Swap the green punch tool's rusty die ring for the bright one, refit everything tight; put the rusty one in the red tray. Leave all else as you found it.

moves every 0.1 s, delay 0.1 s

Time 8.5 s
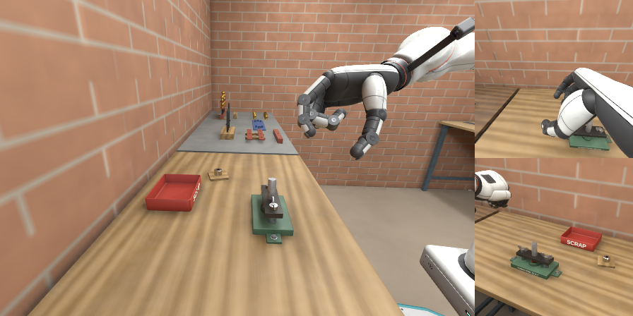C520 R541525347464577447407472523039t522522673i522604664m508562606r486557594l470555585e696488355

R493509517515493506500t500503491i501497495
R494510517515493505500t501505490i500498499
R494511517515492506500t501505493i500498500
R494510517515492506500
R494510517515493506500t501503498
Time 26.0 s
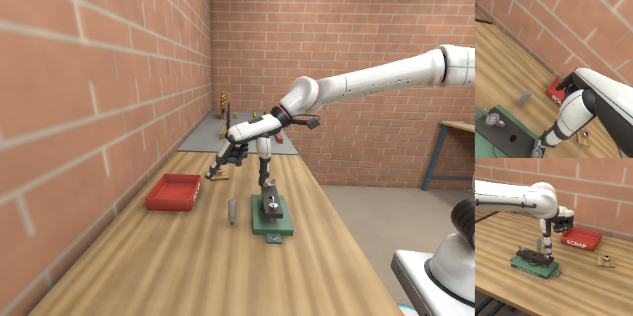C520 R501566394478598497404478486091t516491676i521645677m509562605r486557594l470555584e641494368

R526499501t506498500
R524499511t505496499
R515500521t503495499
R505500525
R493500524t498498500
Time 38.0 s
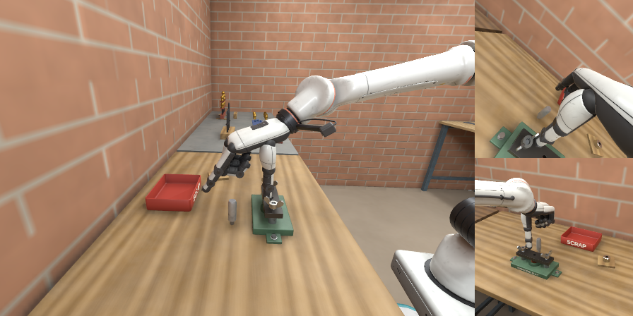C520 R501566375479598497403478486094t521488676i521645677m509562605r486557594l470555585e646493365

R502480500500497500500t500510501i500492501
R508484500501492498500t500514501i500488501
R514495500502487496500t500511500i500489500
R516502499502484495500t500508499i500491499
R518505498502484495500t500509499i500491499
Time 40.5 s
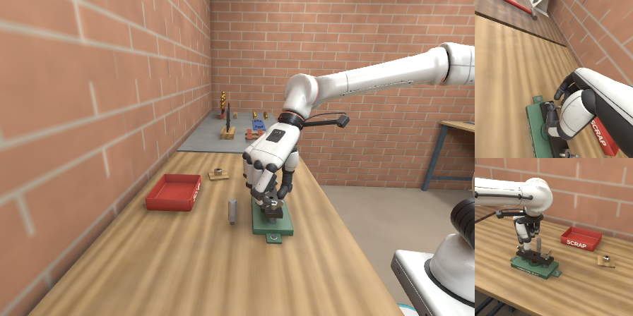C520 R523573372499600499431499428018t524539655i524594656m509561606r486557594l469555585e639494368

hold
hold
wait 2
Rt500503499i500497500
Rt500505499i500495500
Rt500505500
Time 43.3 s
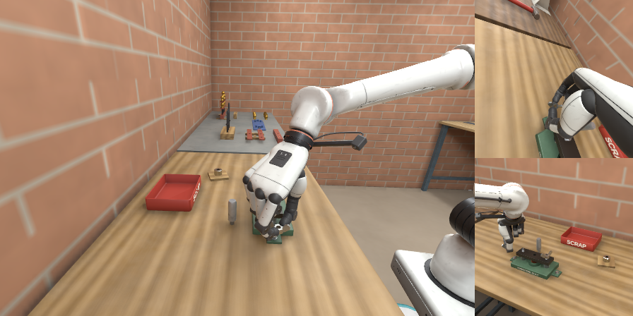C520 R523579353500600500429500430004t524547655i525583657m509562590r486558581l469559573e643493365

R501526488
R501520497r499502499
R501514500
R501506501
hold
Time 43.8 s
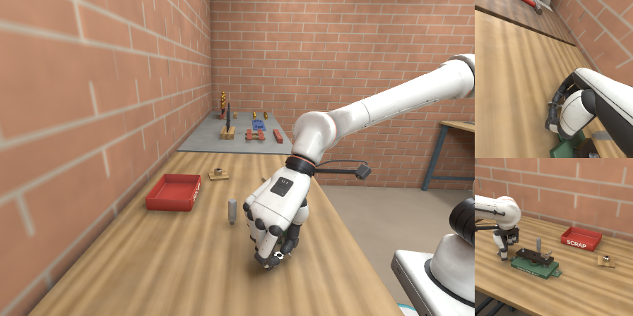C520 R523591345499600500427499431005t524547655i525583657m509564589r485561579l469560572e641493365

hold
R501500500t501505498i501496498
Rt500501499i500499499
Rt500499500i500501500
Rt500499500i500501500
Rt500498500i500502500
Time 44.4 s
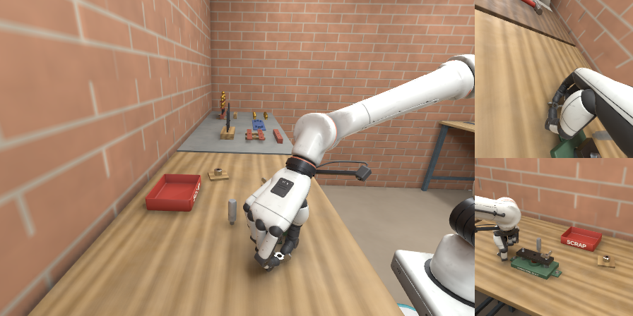C520 R523592345499600499427499431006t524546655i525583656m509564589r485561579l469560572e641493365

Rt500498500i499503500
Rt500493501i499509500m500499503r500499502l500499502
Rt500492500i498512500m500499508r500498506l501498505
Rt500495501i498512500m500497511r500498505l502496506
Ri499508500m500499510r500498509l501499505
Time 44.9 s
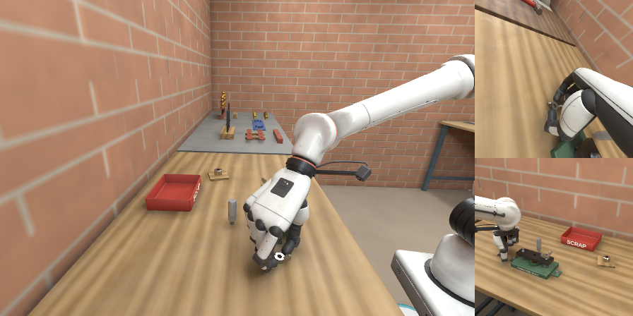C520 R523592345499600499427499431013t524542655i525589656m509563591r485560581l468559573e641493365

R500497501t500500499m500500508r500500505l500500505
R500488501t500500499i500501500r500501505l500500504
R500477500t500501499i500496500r500500503
R501462500m500500501l501500502
R501455504i500496500r500499502l501500502
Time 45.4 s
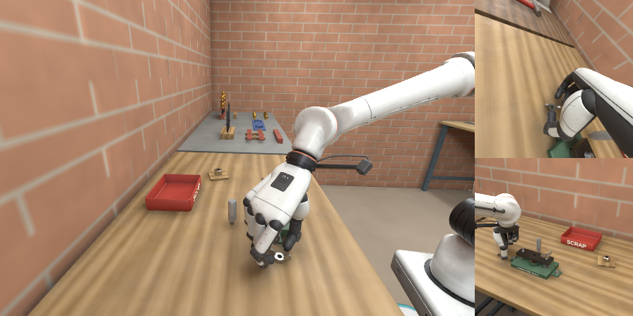C520 R523587345499600499427499431021t524538654i524598656m509562604r486559591l469556582e642493364

R500454516i500498500r500499502
R501464530500499500500l500499501
R501476543l500499501
R501487550500499499500
R500495554500498499500
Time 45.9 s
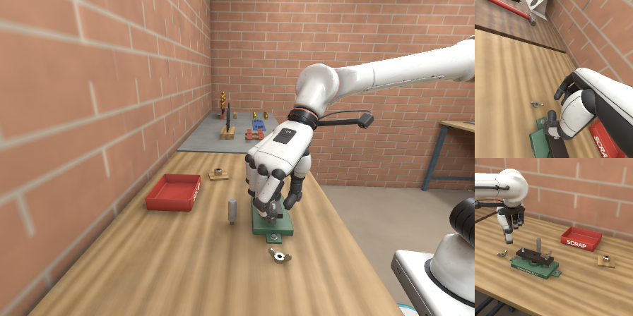C520 R523567356498600500428498431018t524539654i524595656m509562605r486557593l469556584e646493365

R500500554
R501501555l501500500
R501500553500499499500
R501500551
R501502546501499499500
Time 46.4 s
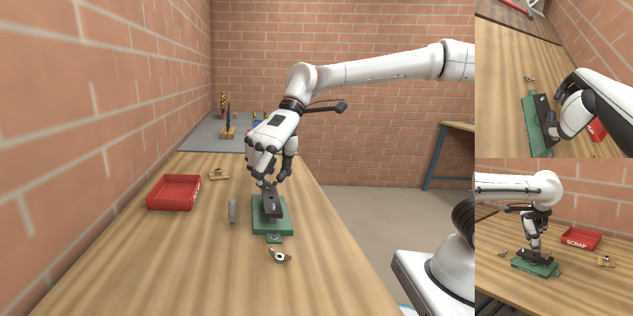C520 R524566385498600498430497429018t524539654i524595656m509562605r486557593l470555584e638494371

R501505533
R501508520501499500500
R500506507
R501501502
R501499500
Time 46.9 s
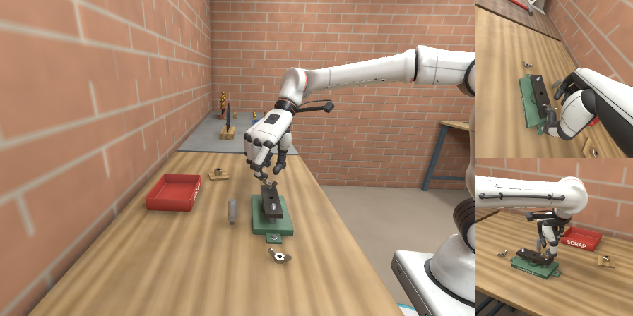C520 R524568400498600499431498428018t524539654i524595656m509562605r486557593l470555584e633496376

hold
R501501500
R501505500
R501509499501500500500
R501513499
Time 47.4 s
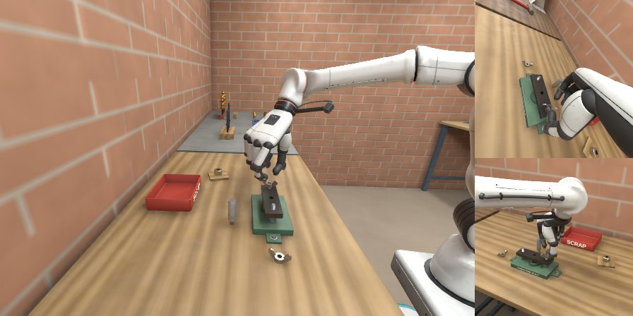C520 R524569400498600499431498428018t524539654i524595656m509562605r486557593l470555584e633496376

R501513500
R501512501
R501509500
R501505499
hold
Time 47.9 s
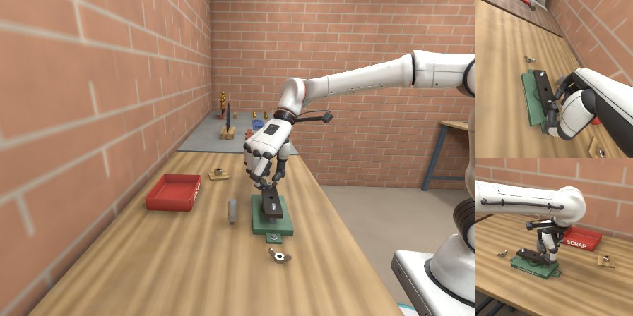C520 R524576400499600500431499428018t524539654i524595656m509562605r486557593l470555584e632496376

R501499500
hold
Rt500503500i500497500
Rt500505500i500495500
hold
Ri500495500
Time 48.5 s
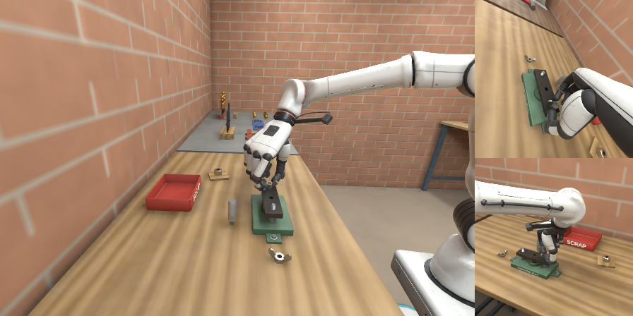C520 R524576400498600500431499428013t524542654i524591656m509562605r486557593l470555584e632496376

Ri500495500
Rt500501500
Rt500502500i500495500
Rt500503500i500495500
Rt500504500i500499500
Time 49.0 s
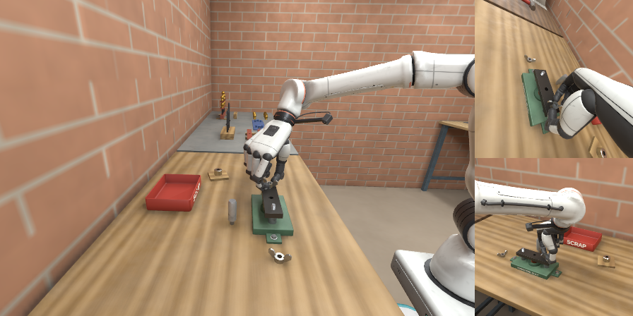C520 R524576400498600500431499428007t524545654i525586657m509562605r486557593l470555584e632496376

Rt500504500i500501499
Rt501500500i500498499
Rt501501499i501494498m500500498r500500498l500500498
Rt501503498i502491497m500499495r500500496l501500496
Rt500505498r500500496
R501498501t500506498i501492497m500500495r500500496l501501496
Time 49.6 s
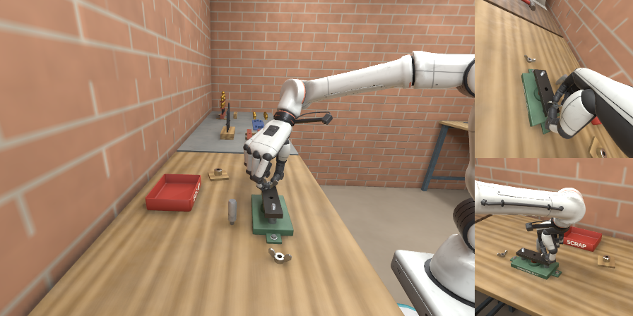C520 R524576400498600500431499428005t525547654i525584657m509562604r486557593l470555583e632496376

R501491501m500500495r500500496l501501496
R499485500500501500500i501493497r500501496
R491484497500505500500m500500496r500501496l500501497
R480489493500508500500t501506497m500500496r500501496l500501497
R466500490500511500500
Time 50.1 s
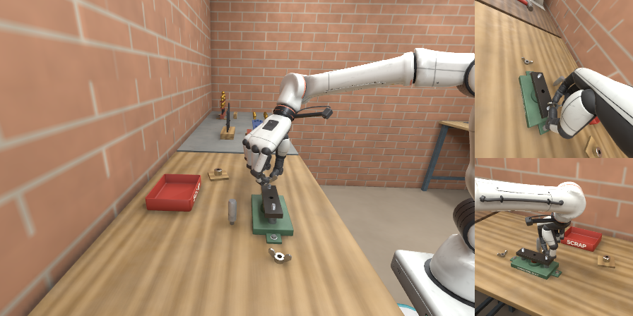C520 R523572400499600500430499429004t524547654i526583657m509561596r486557586l470557577e632496376

R456510488500514501500m500501496r500501496l500501497
R453515487500516501500
R454517486500516502500
R459521487501514502500m500502498r499502499l500501499
R468523490501511502500
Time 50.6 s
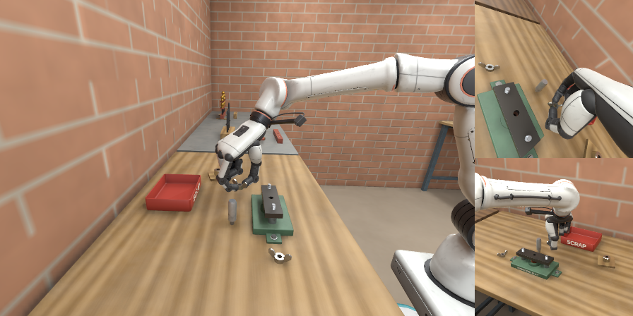C520 R500577394500600500413500450004t524547654i526583657m509562590r486558581l469558573e621500377

R482526494501507502500
R495526499t502506498r500502499
R501522500500501503500
R501514500
R501506500500500501500
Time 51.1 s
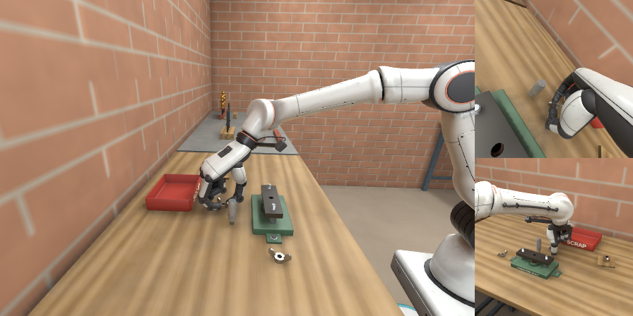C520 R490590391499600500408500460005t525547654i526583657m509564589r486561580l469559572e615503377

hold
hold
Rt500504498i500496498
Rt500501500i500499500
Rt500499500i500501500
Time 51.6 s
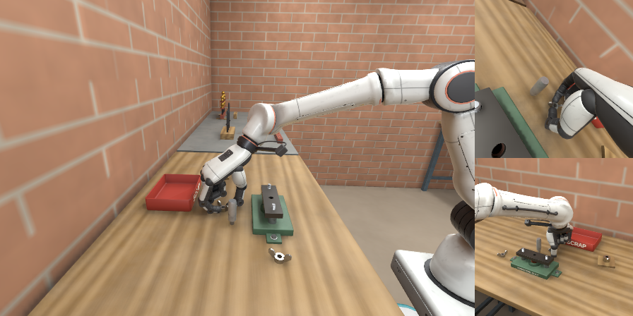C520 R490592391499600500408499460005t525547654i526583656m509564589r486561579l469559572e615503377

Rt500499500
Rt500498500i500502500
Ri500503500
Rt500494501i499509500m500499503r500499502l500499502
Rt500492500i498513500m500498509r500496505l501498505
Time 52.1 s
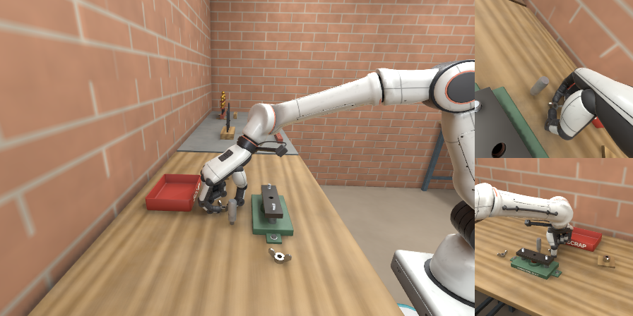C520 R490592391499600500408499460009t524544654i526584656m509564589r486561579l469559572e615503377

Rt500492500i498513500m500497511r500497509l502496506
Rt499494500i498509501m500498510r500500506l501498507
R501497500t500498500m499500508r500499504
R501489500t500502500i500501501m499501506r500499507l500500506
R503479500500501500500t500505500i500499500m500501503r500499505
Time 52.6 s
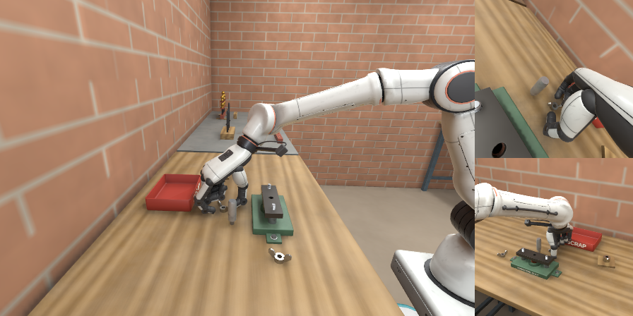C520 R491592391499600500408499460024t524535655i523599656m509561602r486559588l469556580e615503377

R512469498500505500500t501508499i501495499m500500498r500500501l501500500
R521463497500508500500t500501500i500497500m500500501r500500501l501500501
R526461496500509500500t500498500i500499500m500500501
R526465497500509500500t500500499i500498499m500500499r499500500l500500499
R520475498500507500500t500498500i500499500m500501500r500500501l500500501
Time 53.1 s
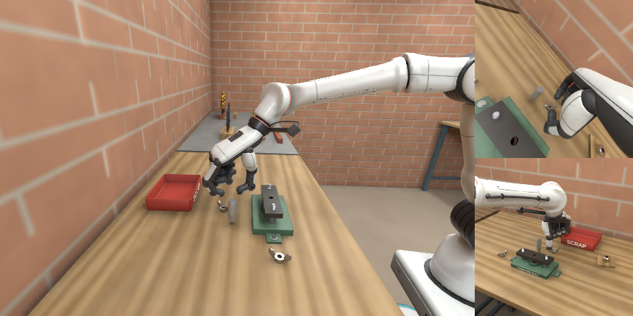C520 R498576390498600500405498470018t524540654i524596656m509562605r486557593l470556584e626497373

R513484498500504499500t500501499i501496499m500500499r500500499l500500499
R507492499t500499501i500499501m500500502r500500501l500500501
Rt500502500i500499500m500500501
Rt500499501
hold
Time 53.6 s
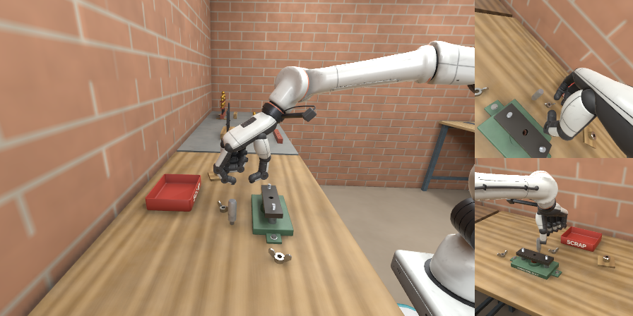C520 R504568389498600500403498477017t524539654i524594656m509562605r486557593l470556584e634495370

Ri500501501
Rt500495507i499507509m500501505
Rt500483518i500524520m498508535
Rt501466522i504543520m498541564
Rt500459515i506543510m501574563
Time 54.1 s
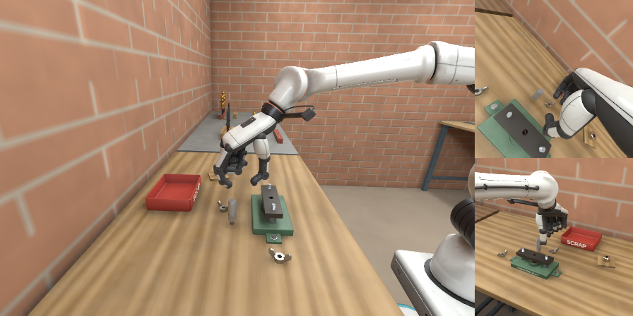C520 R504568389499600500403499477029t524533662i523604667m507562615r486557593l469556584e634495370

Rt499466504i504522501m504581539
Rt497480498i503505500m500550510
Ri504501500m500521500
Rt498495499i503501500
Rt499497499i502503499
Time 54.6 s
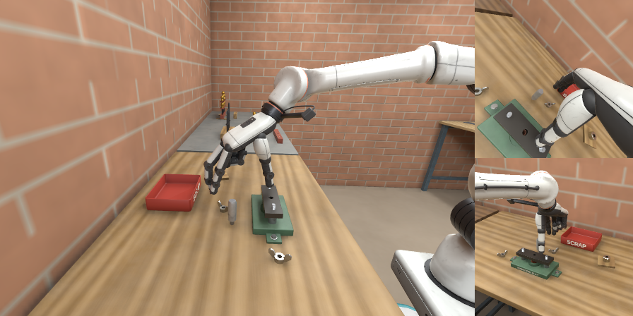C520 R504568389499600500403499477136t522487676i532646678m509647678r486557593l469556584e634495370

hold
R503499500500501500500t500508502i500494501m500496500
R510498499500504500500t500514502i500487501m500490500
R517496498500506500500t500514501i500485501m500488500
R525494497500509501500i500489500m500488500
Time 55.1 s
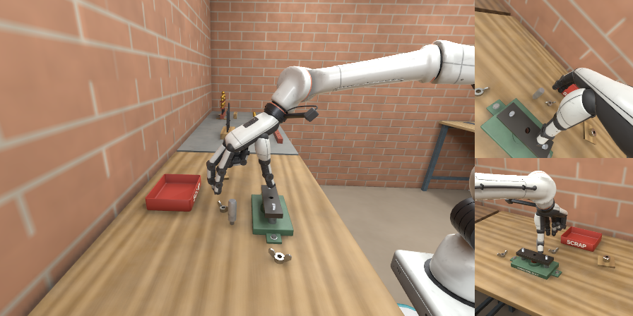C520 R506568389499600500402499479131t521490677i533641678m509644678r486557593l469556584e636495369

R531494496500511500500i500489500m500488500
R533493496500512500500i500489500m500488500
R530494496501511500500t500501498i500489500m500488500
R522496497501508499500t500508500i500489500m500488500
R514498498500505499500t500512500i500489500m500488500
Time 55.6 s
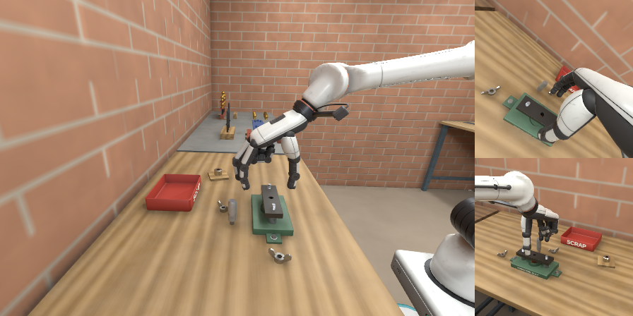C520 R522565387497600501400497500099t521501677i533620678m509623678r486557593l469556584e654493364

R507499500t500512500i500489500m500488500
Rt500511500i500495500m500489500
Rt500511500i500495500m500495500
Rt500511500i500497500m500496500
Rt500499500i500499500m501500500
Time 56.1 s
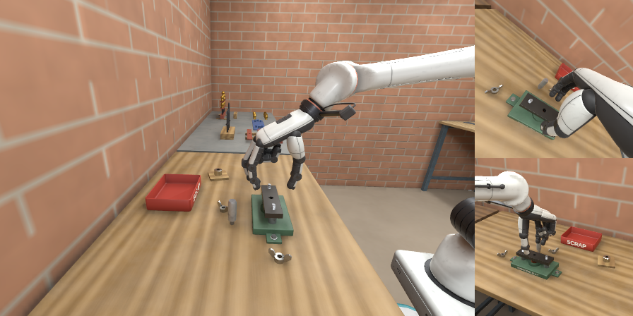C520 R524565386498600501400498503070t521517677i533609678m508608678r486557593l469556584e658493362

Rt500502500i500496500m500497500r500500499l501500499
Ri500499500m500499500r500500501l501500500
R501505499t500506500
R501513499500500499500t500501500r500500501
R501519499t500505500i500498500m500499500r500500499l500500499
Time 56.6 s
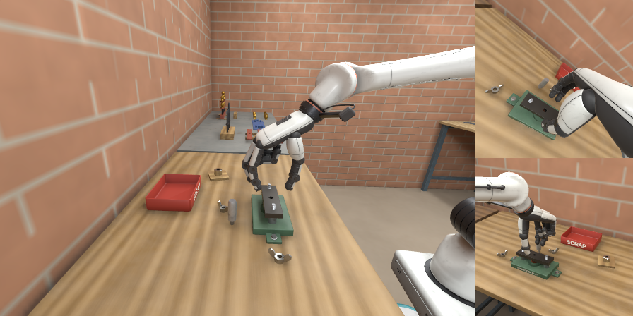C520 R524567386499600501400499503061t522524677i533606678m509606678r486557594l470556584e658493362

R500519500t500503500i500501500m500501500r499500500l500499500
R501517500i500501500r499500500
R501514500r500500501l500500501
R501508501
hold
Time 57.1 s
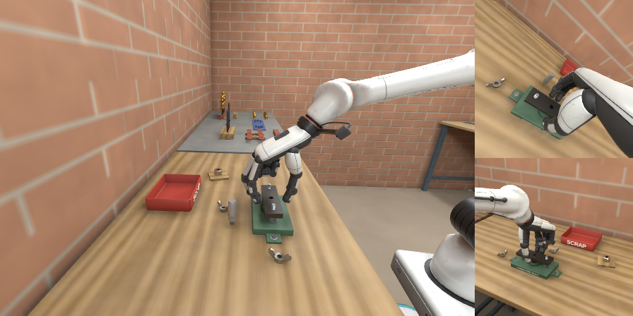C520 R524576386499600501400499503058t522527677i533606678m509606678r486557594l469555585e656493363

hold
R500499500
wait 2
Rt500505500i500495500m500496500
Rt500511500i500489500m500490500
Rt500507500i500492500m500493500
Rt500507499i500497499m500497499r500500498l501500499
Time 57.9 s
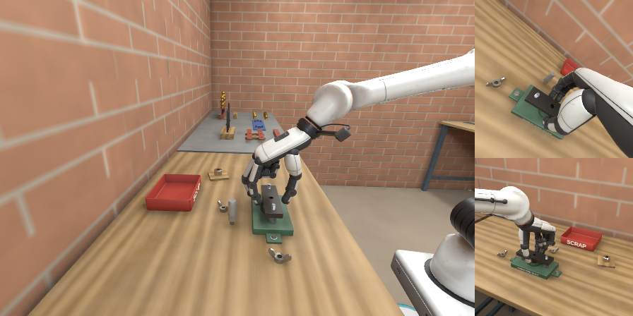C520 R524576386499600501400499503054t522529677i533604678m509604678r486557594l469555585e656493363

Rt501514497i499494498m500495498r500500496l501500496
Rt502524493i499488497m500490496r500500496
Rt502526492i499486497m500488496r500500496l501501496
Rt502527492i498484496m500486496r500500496l501501496
Rr500500496
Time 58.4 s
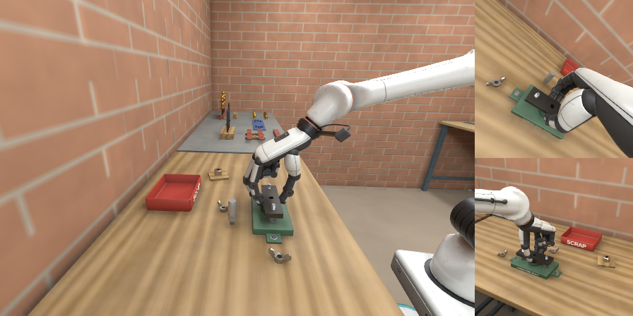C520 R524576386499600501400499503038t522538676i534598678m509598677r486557590l470556581e656493363

Rr500501496l501501497
Rm499487496r500501496l500501497
R501498500
R501496500r500501496l500501497
R500494500
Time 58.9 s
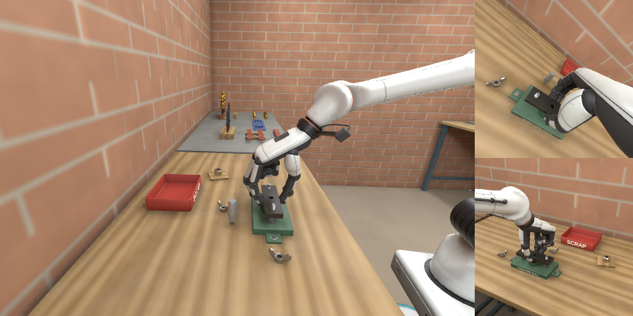C520 R524576386499600501400499503038t522538676i533597678m509598677r486557584l470558576e656493363

R500491500r499501497l500501497
R501490500
R501491500r499502498l500501499
R501490501
R501490501
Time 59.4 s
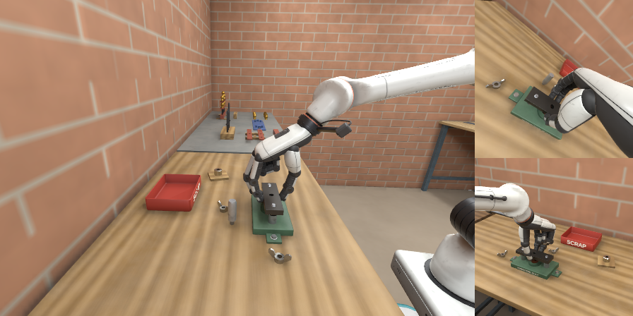C520 R524574386499600501400499503038t522538676i533597678m509597677r486559580l469559573e656493363

R501491500i499486497r500502499
R501492500
R500491500
R500492500t502526493
R501492500
